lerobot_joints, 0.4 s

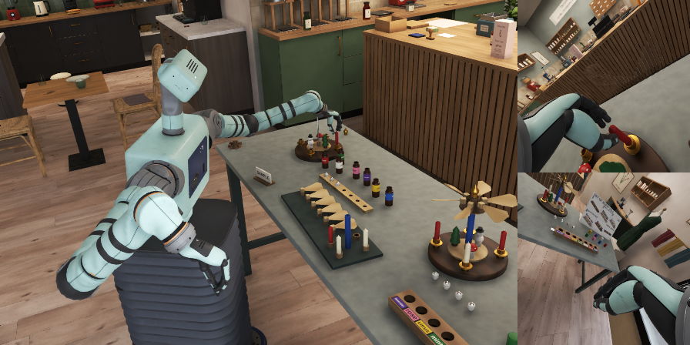R joints -20 75 67 110 125 -115 45, 320 -544 311, 0 0 -100, 100 -8 0, 0, tips 12 36 104, 18 44 105, 3 41 105. L joints 21 65 17 65 60 -73 52, 487 717 117, 16 1 -99, -62 -78 -11, 21, tips 13 -23 104, 18 -56 106, 4 -56 105. Torso joints 229. Base. Camera 602 -1241 928, -21 87 -45, 98 19 -10
{"right_j1.pos": -19.8, "right_j2.pos": 74.9, "right_j3.pos": 67.0, "right_j4.pos": 110.1, "right_j5.pos": 124.9, "right_j6.pos": -115.2, "right_j7.pos": 45.1, "right_grip.pos": 0, "right_thumb_x.pos": 12.5, "right_thumb_y.pos": 36.2, "right_thumb_z.pos": 104.1, "right_index_x.pos": 17.9, "right_index_y.pos": 44.3, "right_index_z.pos": 105.0, "right_middle_x.pos": 3.2, "right_middle_y.pos": 41.3, "right_middle_z.pos": 105.2, "left_j1.pos": 20.9, "left_j2.pos": 64.7, "left_j3.pos": 16.7, "left_j4.pos": 65.0, "left_j5.pos": 59.6, "left_j6.pos": -73.3, "left_j7.pos": 51.8, "left_grip.pos": 26, "left_thumb_x.pos": 12.5, "left_thumb_y.pos": -22.5, "left_thumb_z.pos": 104.4, "left_index_x.pos": 17.9, "left_index_y.pos": -55.8, "left_index_z.pos": 105.6, "left_middle_x.pos": 3.5, "left_middle_y.pos": -56.1, "left_middle_z.pos": 105.3, "t1.pos": 228.6, "forward.pos": 0.0, "left.pos": 0.0, "turn_left.pos": 0.0}

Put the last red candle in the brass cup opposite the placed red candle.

{"right_j1.pos": -19.8, "right_j2.pos": 74.9, "right_j3.pos": 67.0, "right_j4.pos": 110.1, "right_j5.pos": 124.9, "right_j6.pos": -115.2, "right_j7.pos": 45.1, "right_grip.pos": 0, "right_thumb_x.pos": 12.7, "right_thumb_y.pos": 39.9, "right_thumb_z.pos": 102.8, "right_index_x.pos": 17.6, "right_index_y.pos": 41.9, "right_index_z.pos": 104.1, "right_middle_x.pos": 3.4, "right_middle_y.pos": 40.0, "right_middle_z.pos": 104.5, "left_j1.pos": 19.4, "left_j2.pos": 67.1, "left_j3.pos": 18.6, "left_j4.pos": 72.4, "left_j5.pos": 65.5, "left_j6.pos": -80.9, "left_j7.pos": 53.7, "left_grip.pos": 38, "left_thumb_x.pos": 12.5, "left_thumb_y.pos": -17.5, "left_thumb_z.pos": 104.4, "left_index_x.pos": 17.9, "left_index_y.pos": -60.8, "left_index_z.pos": 105.6, "left_middle_x.pos": 3.5, "left_middle_y.pos": -61.1, "left_middle_z.pos": 105.3, "t1.pos": 228.6, "forward.pos": 0.0, "left.pos": 0.0, "turn_left.pos": 0.0}
